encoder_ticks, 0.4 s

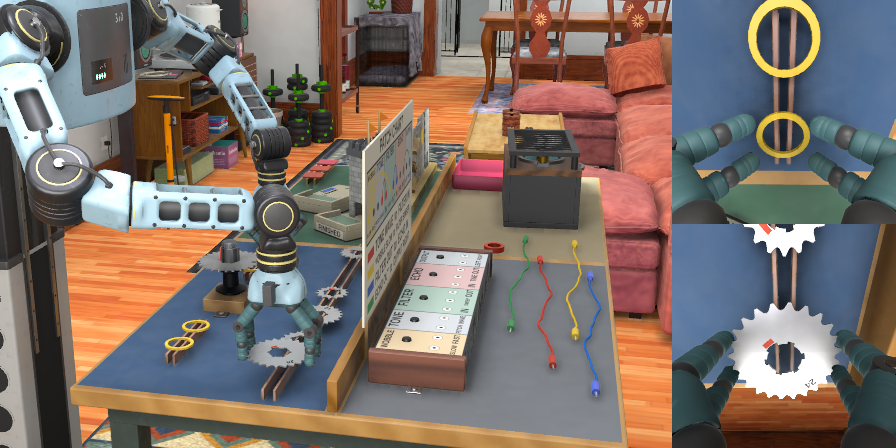R joints 35 37 -44 76 -131 84 -157, 507 -285 874, 0 0 -100, 100 0 0, 87, tips 19 -51 131, 19 52 131, -19 52 132, -19 -52 132. L joints 27 72 -71 113 -126 60 -132, 319 313 841, 0 0 -100, -100 0 0, 40, tips 19 27 112, 19 -29 114, -19 -28 113, -19 29 114. Torso joints 826. Base. Camera 899 -1581 1482, -22 93 -29, 97 23 -1
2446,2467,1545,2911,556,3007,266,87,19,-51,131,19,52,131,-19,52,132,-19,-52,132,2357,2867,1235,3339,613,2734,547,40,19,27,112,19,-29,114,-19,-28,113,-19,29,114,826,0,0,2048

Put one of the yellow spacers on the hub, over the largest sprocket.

2446,2467,1545,2911,556,3008,267,72,18,-37,131,21,30,132,-17,30,133,-17,-31,132,2350,2855,1231,3321,603,2723,546,38,19,27,112,19,-28,112,-19,-28,112,-19,27,112,826,0,0,2048
